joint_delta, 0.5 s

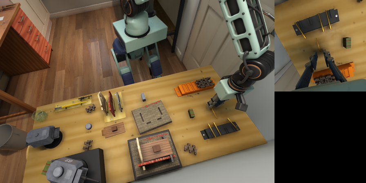R joints -16 47 -3 85 5 50 25, 572 139 36, -4 1 -100, -25 -97 0, 26. Torso joints 350. Base. Camera 677 -258 619, -49 15 -86, 42 90 -8

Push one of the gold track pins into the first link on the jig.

R502508502504499488494490 B500500500
